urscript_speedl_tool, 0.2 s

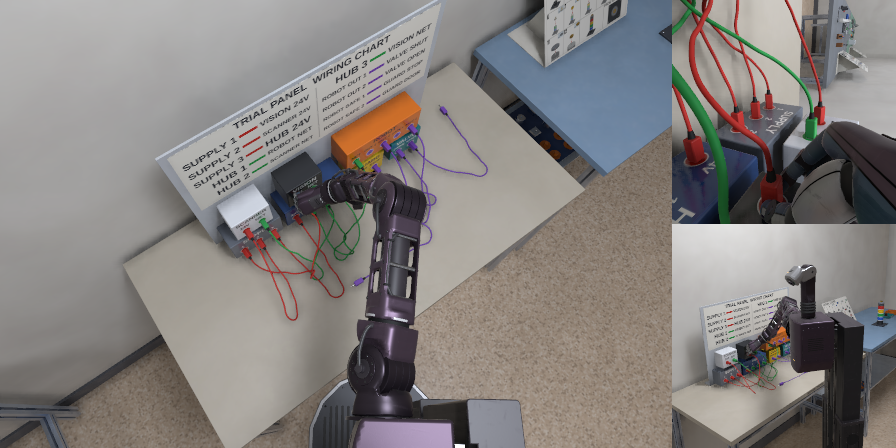R -109 1169 559, -46 69 56, -72 7 -69, 1, tips 14 29 103, 13 49 105, 6 37 53, -9 36 47, -19 35 43. Base. Camera 1322, -1 92 38, 100 1 0

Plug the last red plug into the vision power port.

speedl(in_tool([0.000, 0.000, 0.000, -0.01, 0.00, -0.01]), a=5)
rq_move(255)
set_thumb([0.000, 0.000, 0.000])
set_index([0.000, 0.000, 0.000])
set_middle([0.000, 0.000, 0.000])
set_ring([0.000, 0.000, 0.000])
set_little([0.000, 0.000, 0.000])
set_base([0.000, 0.000, 0.00])
